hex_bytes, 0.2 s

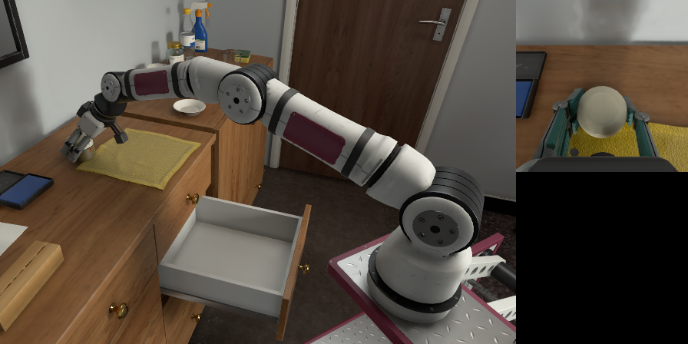R -442 554 898, -60 78 16, 26 0 97, 60. Camera 1406, 4 56 83, 100 -7 0

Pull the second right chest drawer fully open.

8027FC8018008008008C5
